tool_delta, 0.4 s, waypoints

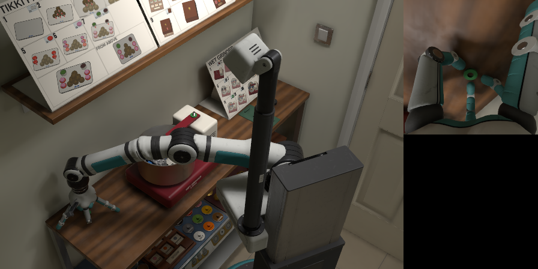R -443 1436 1108, 0 100 0, -36 0 93, 42, tips 0 -29 133, 113 -36 129, 17 24 132, -17 24 133, -113 -37 129. Base. Camera 2286, 0 68 74, 100 0 0

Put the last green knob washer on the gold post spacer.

R500500500500501499485t500507500i500500500m495493501r505493500l500500500 B500500500
